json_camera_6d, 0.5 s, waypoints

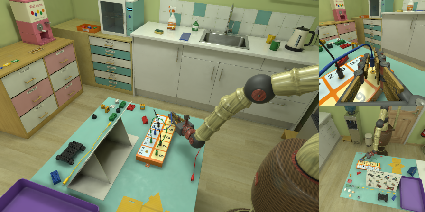R 79 64 1244, -42 -41 81, 91 -22 36, 12. Base. Camera 887, 6 -80 -60
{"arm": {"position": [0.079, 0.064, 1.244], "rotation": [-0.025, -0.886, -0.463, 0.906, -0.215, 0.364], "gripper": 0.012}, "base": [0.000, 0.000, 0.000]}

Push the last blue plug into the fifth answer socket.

{"arm": {"position": [0.078, 0.071, 1.251], "rotation": [-0.026, -0.887, -0.461, 0.906, -0.216, 0.364], "gripper": 0.000}, "base": [0.000, 0.000, 0.000]}
